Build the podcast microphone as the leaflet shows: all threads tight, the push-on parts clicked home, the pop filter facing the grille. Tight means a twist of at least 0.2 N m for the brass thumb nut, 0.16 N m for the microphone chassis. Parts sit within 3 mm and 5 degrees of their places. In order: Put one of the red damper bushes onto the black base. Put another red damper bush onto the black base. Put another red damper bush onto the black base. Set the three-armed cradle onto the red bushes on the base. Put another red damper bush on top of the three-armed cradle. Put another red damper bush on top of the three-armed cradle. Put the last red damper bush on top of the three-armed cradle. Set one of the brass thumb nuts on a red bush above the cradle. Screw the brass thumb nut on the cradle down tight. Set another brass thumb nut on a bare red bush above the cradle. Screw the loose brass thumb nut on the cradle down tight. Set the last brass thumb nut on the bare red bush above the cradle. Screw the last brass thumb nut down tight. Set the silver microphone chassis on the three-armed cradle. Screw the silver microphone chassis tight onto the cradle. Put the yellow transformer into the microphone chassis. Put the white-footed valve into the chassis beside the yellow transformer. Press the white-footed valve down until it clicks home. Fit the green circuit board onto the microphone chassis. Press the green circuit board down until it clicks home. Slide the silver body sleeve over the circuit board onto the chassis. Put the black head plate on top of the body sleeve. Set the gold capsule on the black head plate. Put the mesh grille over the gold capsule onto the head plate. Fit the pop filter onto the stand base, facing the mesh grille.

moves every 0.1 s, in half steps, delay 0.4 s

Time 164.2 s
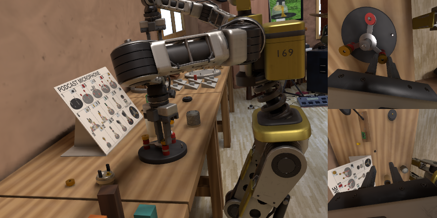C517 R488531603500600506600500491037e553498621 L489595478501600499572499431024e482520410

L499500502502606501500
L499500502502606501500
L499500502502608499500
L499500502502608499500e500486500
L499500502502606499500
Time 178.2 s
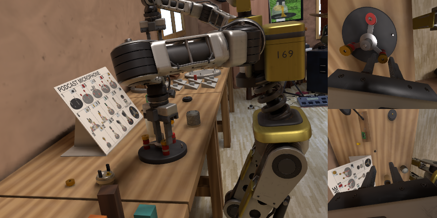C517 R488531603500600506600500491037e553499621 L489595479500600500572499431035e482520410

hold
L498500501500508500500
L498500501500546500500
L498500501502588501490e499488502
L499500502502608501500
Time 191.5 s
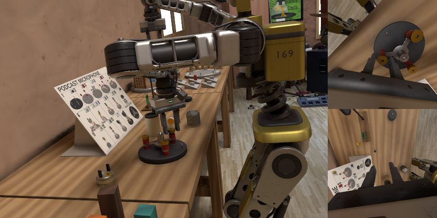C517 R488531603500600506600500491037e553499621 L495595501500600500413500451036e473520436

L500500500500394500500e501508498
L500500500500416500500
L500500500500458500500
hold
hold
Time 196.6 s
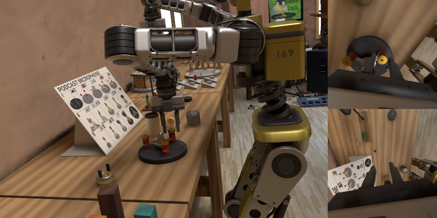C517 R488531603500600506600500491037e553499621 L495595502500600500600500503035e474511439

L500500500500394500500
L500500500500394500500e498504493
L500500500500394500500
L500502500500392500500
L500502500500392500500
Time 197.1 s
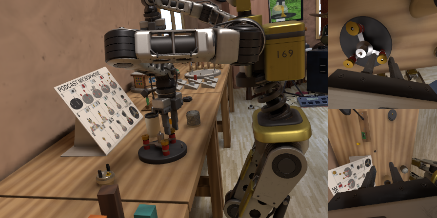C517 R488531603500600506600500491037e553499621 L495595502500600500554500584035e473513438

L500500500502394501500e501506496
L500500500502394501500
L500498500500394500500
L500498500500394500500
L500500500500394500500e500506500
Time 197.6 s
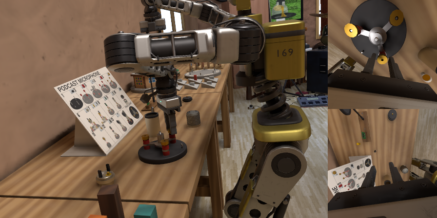C517 R488531603500600506600500491037e553498621 L495595502500600500459500591035e473516437

L500500500501394498500
L500500500501394498500
L501502498500394500500
L500502500500394500500e500504500
L500500500500394500500
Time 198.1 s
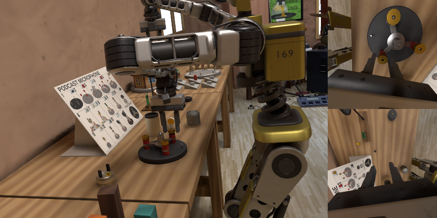C517 R488531603500600506600500491037e553499621 L495595502500600500401500517035e473518436

L500500500500394500500
L500500500500394500500
L500500500500394500500
L500500500500394500500e500504500
L500500500500394500500
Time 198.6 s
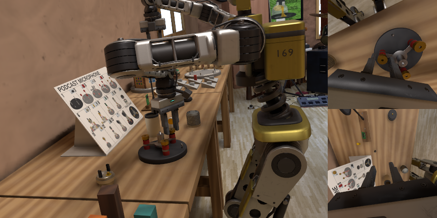C517 R488531603500600506600500491037e553498621 L495595501500600500431500428035e473520435

L500500500500394500500
L500500500501400498500
L500500500500436500500
L500500500
hold
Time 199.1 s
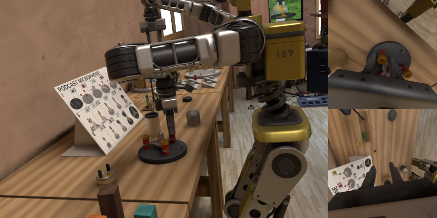C517 R488531603500600506600500491037e553499621 L495595502500600500522501402035e473522435

hold
L500500500500500500482
hold
hold
hold
L500500500500524500500
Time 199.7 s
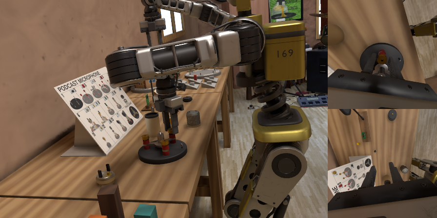C517 R488531603500600506600500491037e553499621 L495595501500600500556500417035e474525434

L500500500500566500490
L500500500500596500500e499484504
L500500500500604500500
L500500500500606500500
L500500500500606500500
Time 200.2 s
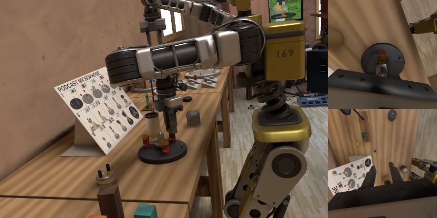C517 R488531603500600506600500491037e553499621 L495595502500600500545500411024e474525434

L500500500500606500500
L500500500500606500500e500486506
L500500500500606500500
L500500500499606502500
L500500500499608502500
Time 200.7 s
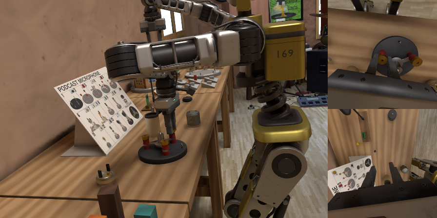C517 R488531603500600506600500491037e553499621 L495595501500600500453500412024e473522435

L500500500500608500500e500488506
L502500501500606500500
L502500501500606500500
L502500501500606500500e500486508
L502500501500606500500
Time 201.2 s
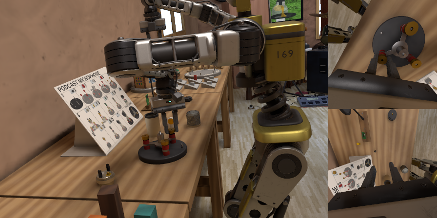C517 R488531603500600506600500491037e553499621 L495595501500600500400500491024e473519436

L502500501500606500500
L502500501500608500500
L502500501502608501500
L502498501502606501500
L502498501502606501500
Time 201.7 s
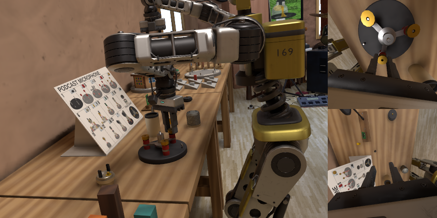C517 R488531603500600506600500491037e553498621 L495595501500600500437500577024e473516437

L502498501500606500500e501488504
L502498501500606500500
L502498501500606500500
L502498501500608500500e499490502
L502498499500608500500
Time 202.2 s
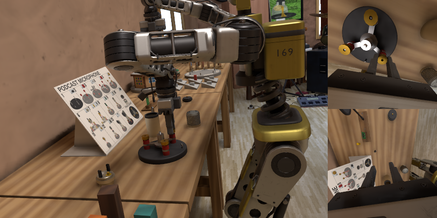C517 R488531603500600506600500491037e553498621 L495595502500600500529500596024e473515438

L502498499500606500500
L502498499500606500500
L501498498500582500500e501490502
L501498498500542500500
hold
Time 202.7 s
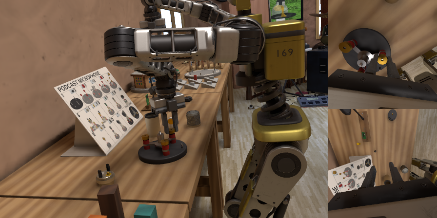C517 R488531603500600506600500491037e553498621 L495595502500600500596500528024e473512439

hold
L500498500500498500511
hold
hold
hold
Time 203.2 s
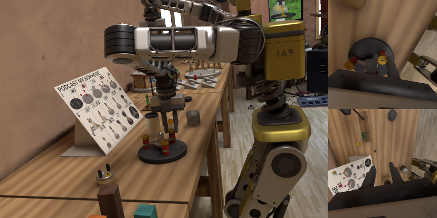C517 R488531604500600506600500491037e553498621 L495595502500600500598500481024e474511439

L500500500500492500500
L500500500500456500500
L500500500500418500500
L500500500500398500500
L500502500500394500500e499504496
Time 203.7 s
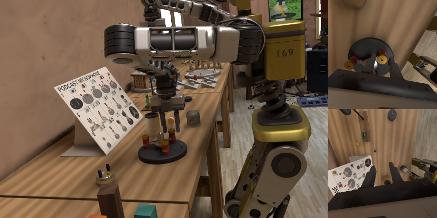C517 R488531603500600506600500491037e553498621 L495595502500600500598500482035e474511439

L500500500500394500500
L500500500500394500500
L501500498500394500500
L500500500500394500500e499506496
L500500500502394501500
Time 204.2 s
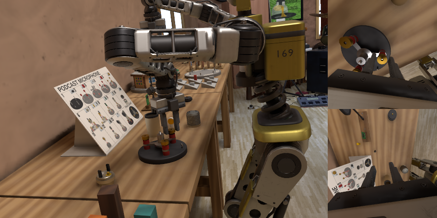C517 R488531603500600506600500491037e553499621 L495595502500600500582500558035e473512439

L500500500500394500500
L500500500500394500500e499502498
L500500500500394500500
L500500500500394500500
L500500500500392500500
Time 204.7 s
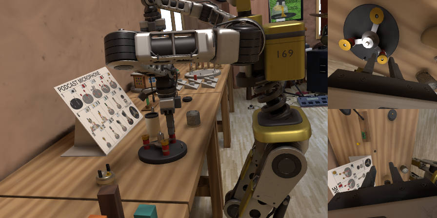C517 R488531603500600506600500491037e553499621 L495595502500600500508500600035e473514438

L500500500500392500500
L500500500500394500500e501508498
L500500500502394501500
L500500500500394500500
L500500500500394500500e500506500
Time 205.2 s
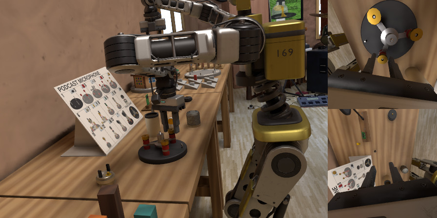C517 R488531603500600506600500491037e553498621 L495595501500600500415500553035e473517437

L500500500500394500500
L500500500500394500500
L500500500500394500500
L500500500500394500500e499506498
L500500500500394500500
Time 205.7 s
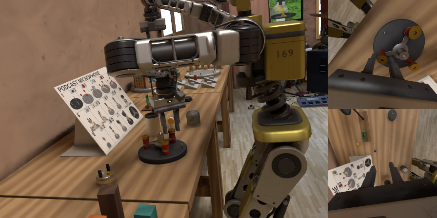C517 R488531603500600506600500491037e553499621 L495595501500600500409500459035e473519436

L500500500500394500500
L500500500500394500500
L500500500500394500500e501510498
L500500500500400500500
L500502500500438500500
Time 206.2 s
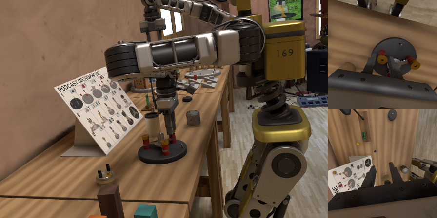C517 R488531603500600506600500491037e553498621 L495595501500600500473500404035e473521435

L500502500500478500500
L500500500500496500500
hold
hold
L500500500500500500482
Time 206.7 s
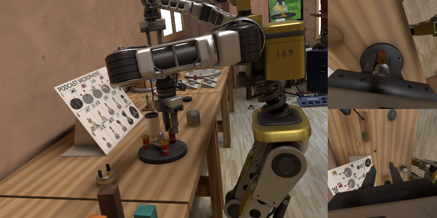C517 R488531603500600506600500491037e553499621 L495595501500600500556500417035e474525434

hold
hold
hold
L500500500500508500500
L500500500500544500500
L500500500500584500490e499486504
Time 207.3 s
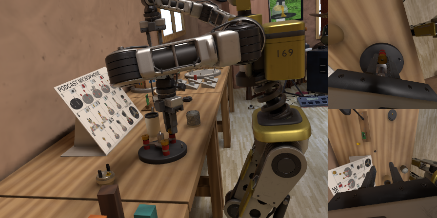C517 R488531603500600506600500491037e553499621 L495595502500600500557500418024e474525434

L500500500500602500500
L500500500500606500500
L500500500500606500500
L500500500500606500500e500482506
L500500500500606500500
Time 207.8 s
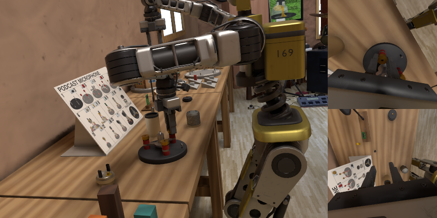C517 R488531603500600506600500491037e553499621 L495595501500600500537500407024e474523434

L500500500500606500500
L500498500500606500500
L500498500499608502500
L500498500499608502500
L500498500500606500500e500486506
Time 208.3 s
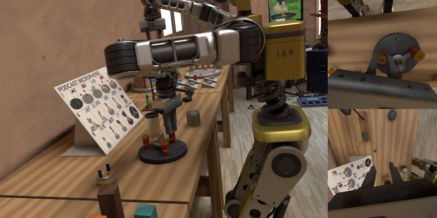C517 R488531603500600506600500491037e553498621 L495595501500600500436500423024e473520435

L500498500500606500500
L502498501500606500500
L502498501500606500500
L502498501502606501500e501484504
L502498501502606501500
